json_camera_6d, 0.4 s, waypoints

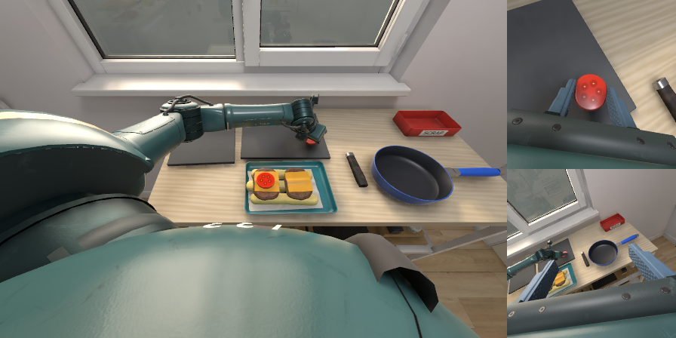R 402 -9 -15, 21 -40 89, 96 24 -12, 110. L 214 -117 675, 41 15 90, 75 51 -43, 48. Base. Head 31 52. Camera 1368, 0 -61 -79
{"right": {"position": [0.402, -0.009, -0.015], "rotation": [0.167, -0.884, -0.436, 0.963, 0.242, -0.122], "gripper": 0.110}, "left": {"position": [0.214, -0.117, 0.675], "rotation": [0.518, -0.850, -0.098, 0.749, 0.505, -0.429], "gripper": 0.048}, "base": [0.000, 0.000, 0.000], "head": [0.549, 0.909]}

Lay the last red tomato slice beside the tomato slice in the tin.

{"right": {"position": [0.402, -0.009, -0.015], "rotation": [0.167, -0.884, -0.436, 0.963, 0.242, -0.122], "gripper": 0.110}, "left": {"position": [0.188, -0.106, 0.592], "rotation": [0.590, -0.795, -0.140, 0.662, 0.576, -0.479], "gripper": 0.048}, "base": [0.000, 0.000, 0.000], "head": [0.549, 0.909]}
